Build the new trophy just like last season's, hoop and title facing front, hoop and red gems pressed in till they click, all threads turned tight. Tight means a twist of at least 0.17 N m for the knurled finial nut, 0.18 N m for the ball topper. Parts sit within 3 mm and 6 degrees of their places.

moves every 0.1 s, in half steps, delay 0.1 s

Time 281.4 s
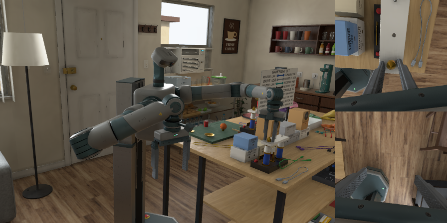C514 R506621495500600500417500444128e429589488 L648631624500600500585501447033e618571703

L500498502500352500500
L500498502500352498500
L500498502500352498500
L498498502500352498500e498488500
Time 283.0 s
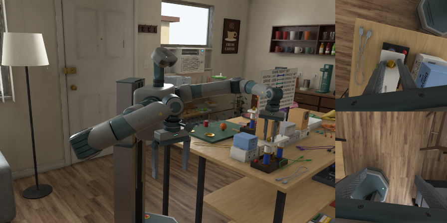C514 R506621495500600500417500444128e429589488 L648631624500600500409500540033e616564704

L498498502500448500482
L498498502500520500500
L500498502500582500500
L500498502500622500500
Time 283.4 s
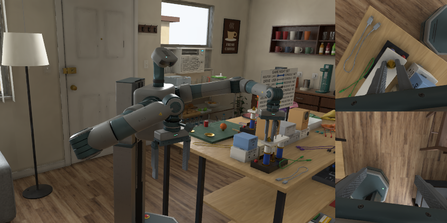C514 R506621495500600500417500444128e429589488 L648631624500600500402500518022e616563703

L499498504500640500500
L499498504500646500500
L499498504500648500490
L499498504500648500500
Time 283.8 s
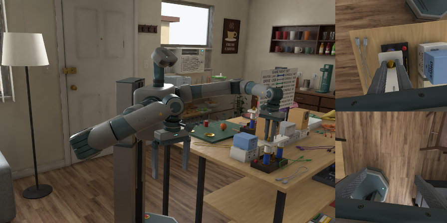C514 R506621495500600500417500444128e429589488 L648631624500600500441500581022e617566703

L499498504500648500500
L497498504500648500500
L497498504500648500500
L497498504500650500500e501504496
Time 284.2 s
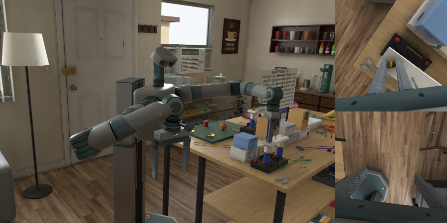C514 R506621495500600500417500444128e429589488 L648631624500600500519500598022e617568703

L497498504500650500500
L499498504500650500500
L499498504500648500500
L499498504500648500500
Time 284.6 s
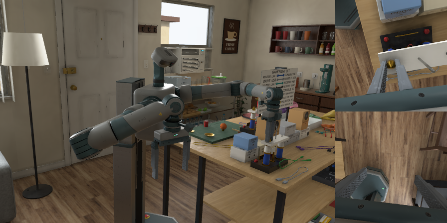C514 R506621495500600500417500444128e429588488 L648631624500600500585500553022e617569704

L499498504500648500500
L499498504500650500500
L499498504500650500500
L499498504500650500500
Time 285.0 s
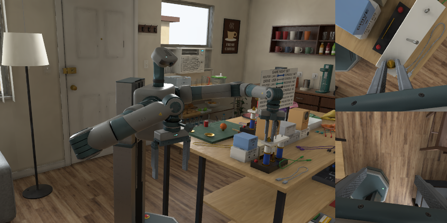C514 R506621495500600500417500444128e429588488 L648631624500600500599500484022e617571704

L499498504500648500500
L499498504500648500500
L499498504500648500500
L499498504500648500500
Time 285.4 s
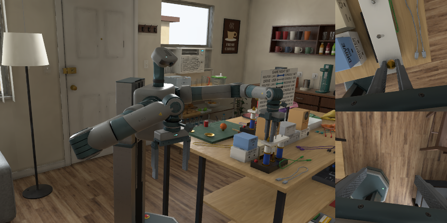C514 R506621495500600500417500444128e429588488 L648631624500600500546500411022e618572703

L499496504500650500500
L499496504500650500500e502502492
L499496504500650500500
L499496504500648500500
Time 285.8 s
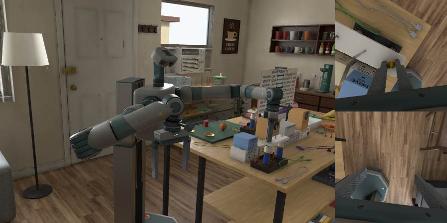C514 R506621495500600500417500444128e429588488 L648631624500600500476500403022e618574703

L500496502500640500500
L500496502500602500500
L500496502500560500500
hold
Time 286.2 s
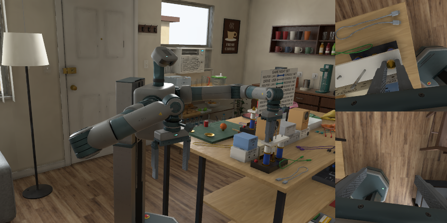C514 R506621495500600500417500444128e429588488 L648631624500600500414500449022e618574703

hold
hold
hold
L499496504498454500511
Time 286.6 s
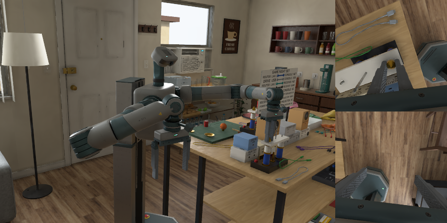C514 R506621495500600500417500444128e429588488 L648631624500600500410500456022e618574703

L499496504498408500500
L499498504500372500500
L498500502500358500500e499490496
L498500502500354500500
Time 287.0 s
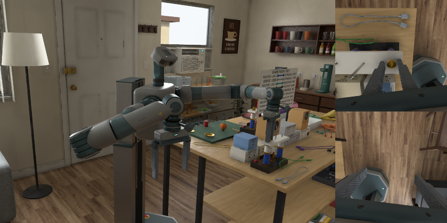C514 R506621495500600500417500444128e429588488 L649630624500600500433500426033e618574703

L498498502500352500500
L498496502500352500500
L497498504500352500500
L498498502500352500500
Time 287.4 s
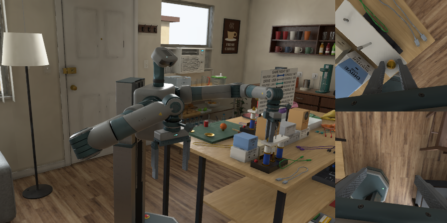C514 R506621495500600500417500444128e429588488 L648631624500600500518500402033e618572703

L500498502500350500500
L500498502500350500500
L500498502500350500500
L497498504498352500500
